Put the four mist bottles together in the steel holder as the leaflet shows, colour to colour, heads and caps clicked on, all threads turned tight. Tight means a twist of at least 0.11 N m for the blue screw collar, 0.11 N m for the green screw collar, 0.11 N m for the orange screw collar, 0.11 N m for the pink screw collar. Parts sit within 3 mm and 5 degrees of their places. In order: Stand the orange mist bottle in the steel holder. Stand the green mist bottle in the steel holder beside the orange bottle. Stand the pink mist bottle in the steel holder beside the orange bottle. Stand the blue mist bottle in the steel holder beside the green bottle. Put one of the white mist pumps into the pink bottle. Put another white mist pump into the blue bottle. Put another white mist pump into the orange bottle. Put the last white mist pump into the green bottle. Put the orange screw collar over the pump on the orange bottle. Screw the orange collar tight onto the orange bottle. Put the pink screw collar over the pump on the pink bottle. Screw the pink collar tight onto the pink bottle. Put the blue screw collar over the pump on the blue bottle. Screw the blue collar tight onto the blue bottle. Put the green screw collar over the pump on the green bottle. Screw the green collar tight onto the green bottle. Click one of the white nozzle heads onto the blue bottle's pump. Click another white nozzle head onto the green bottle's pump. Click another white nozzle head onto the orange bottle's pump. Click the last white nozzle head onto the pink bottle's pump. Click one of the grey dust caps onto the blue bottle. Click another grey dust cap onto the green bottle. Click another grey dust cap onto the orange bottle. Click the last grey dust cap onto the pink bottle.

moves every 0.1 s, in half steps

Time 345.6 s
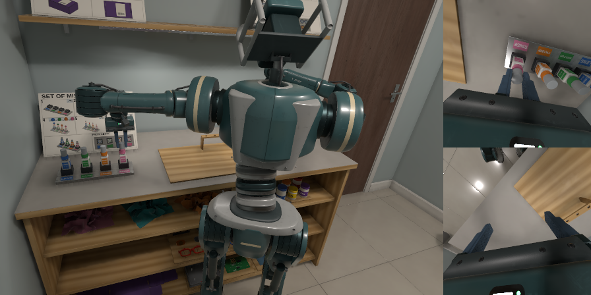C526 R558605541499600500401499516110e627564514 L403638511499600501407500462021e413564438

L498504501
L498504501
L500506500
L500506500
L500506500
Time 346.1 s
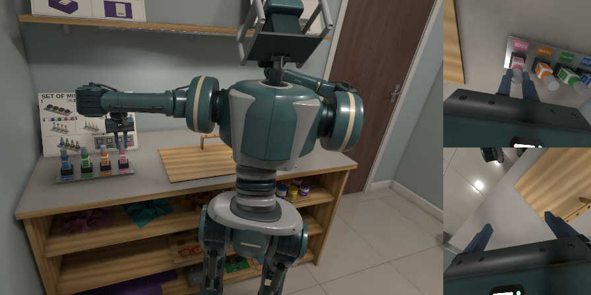C526 R558605541499600500401499516110e627564514 L402639511499600501407499462021e413564439

L500506500
L502508499
L500512500
L500512500
L500512500
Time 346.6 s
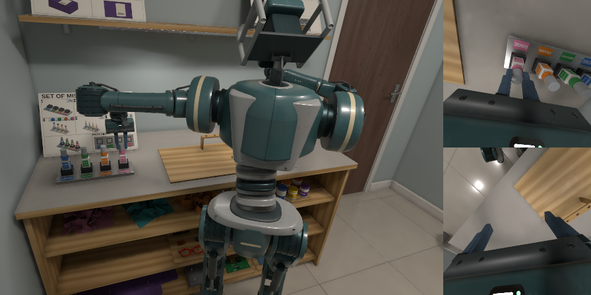C526 R558605541499600501401499516110e627564514 L402640511499600501407499462021e413564439

Le499510498
hold
hold
hold
L500508500
L500504500500500500514
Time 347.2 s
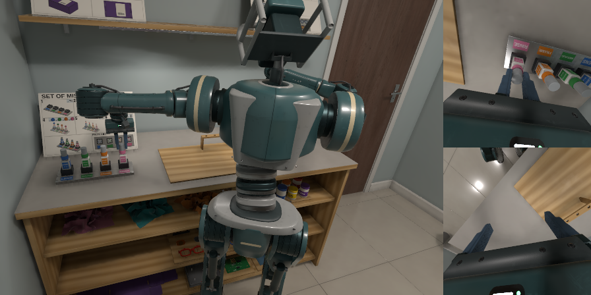C526 R558605541499600500401499516110e627564514 L402640511499600501407499462021e413565439

L500502500
L500500500
hold
L500496500500500500524
L500474500
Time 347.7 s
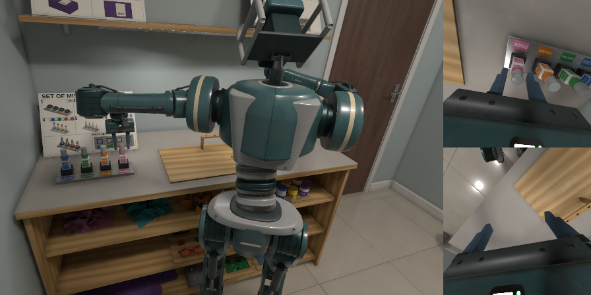C526 R558605541499600500401499517110e627564514 L402640511499600501407499462044e413565439

L500448500
L505424495
L514414490
L535424476e510500468
L557440464
